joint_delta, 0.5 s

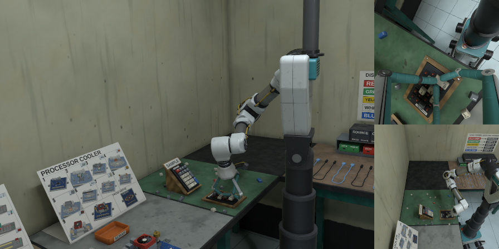R joints 50 29 -103 123 49 -103 22, 289 -101 17, -6 -34 -94, 17 92 -34, 10, tips 0 -5 167, 14 7 167, -12 6 167. Torso joints 505. Base. Camera -156 1266 724, 42 -88 -24, -91 -42 -6

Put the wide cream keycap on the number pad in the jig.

R497500495492494508492497t500500500i498500499m502499499
